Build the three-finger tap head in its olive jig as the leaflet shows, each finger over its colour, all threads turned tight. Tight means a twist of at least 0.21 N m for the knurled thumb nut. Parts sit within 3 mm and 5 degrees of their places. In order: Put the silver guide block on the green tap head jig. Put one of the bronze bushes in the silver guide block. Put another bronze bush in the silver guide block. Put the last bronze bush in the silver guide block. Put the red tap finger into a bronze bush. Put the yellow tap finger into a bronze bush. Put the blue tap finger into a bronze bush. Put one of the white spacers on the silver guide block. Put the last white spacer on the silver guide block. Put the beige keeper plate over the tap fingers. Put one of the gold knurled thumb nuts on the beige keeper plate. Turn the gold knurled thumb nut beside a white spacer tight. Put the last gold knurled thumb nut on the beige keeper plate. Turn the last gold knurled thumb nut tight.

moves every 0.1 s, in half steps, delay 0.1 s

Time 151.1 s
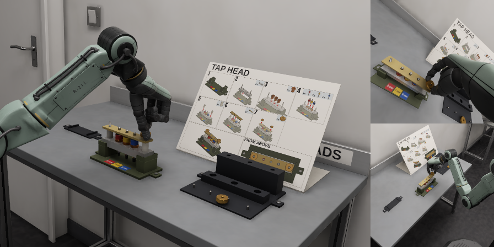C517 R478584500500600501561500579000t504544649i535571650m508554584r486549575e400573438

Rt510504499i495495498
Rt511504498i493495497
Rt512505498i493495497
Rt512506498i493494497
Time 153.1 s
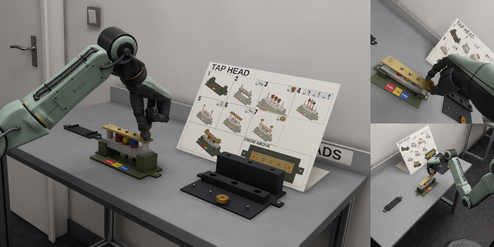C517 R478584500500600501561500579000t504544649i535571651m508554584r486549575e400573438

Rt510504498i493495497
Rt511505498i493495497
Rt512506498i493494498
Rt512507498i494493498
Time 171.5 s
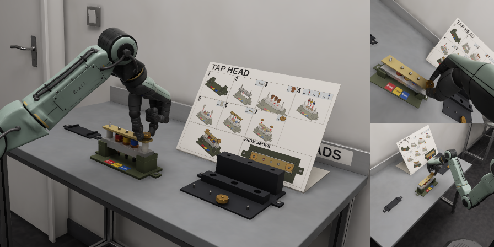C517 R478584500500600501561500579014t518534649i521580650m508554584r486549575e400573438

Rt490501500i511499500
Rt485506500i515494500
Rt486509500i513492500
Rt493509499i506492499
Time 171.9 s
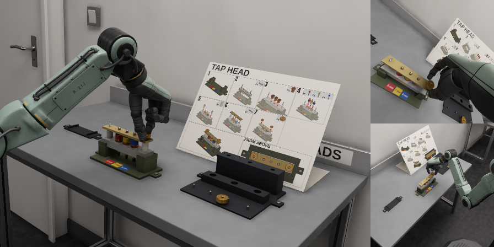C517 R478584500500600501561500579011t505536649i535578650m508554584r486549575e400573438

Rt502510499i499491499
Rt508510499i495491498
Rt509506500i495493499
Ri495494498
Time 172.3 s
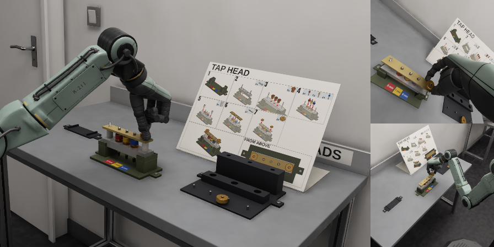C517 R478584500500600501561500579000t503545648i537570650m508554584r486549575e400573438

Rt509504500i495494498
R500502500t510504499i495495497
Rt511504498i494495497
Rt511505498i493495497
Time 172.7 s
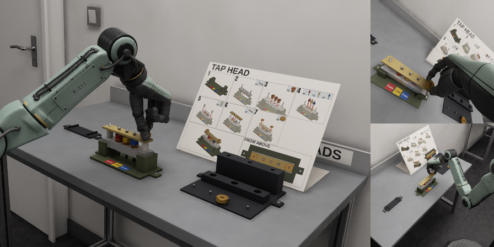C517 R478584500500600501561500579004t507541649i532573650m508554584r486549575e400573438

Rt512506498i493494498
Rt511507498i494493498
Rt510508498i495492498
Rt505500500i496500500
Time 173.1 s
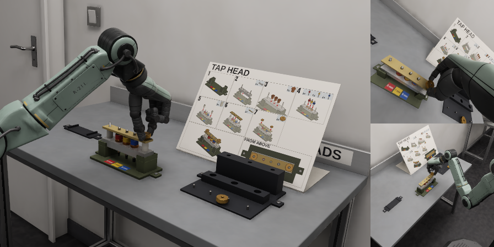C517 R478584500500600501561500579009t514537649i524577650m508554584r486549575e400573438

Rt502498500i498502500
Rt501496499i500504499
Rt498497499i502503499
Rt492500500i508501500
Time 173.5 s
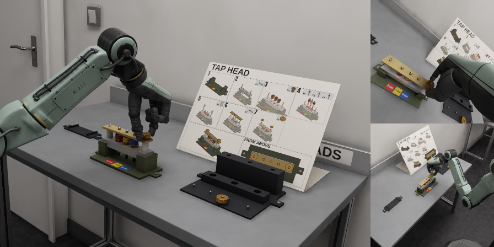C517 R478584500500600501561500579015t518533649i521580650m508554584r486549575e400573438

Rt486505500i513496500
Rt485509500i515492500
Rt491509500i509492500
Rt499509500i502492500
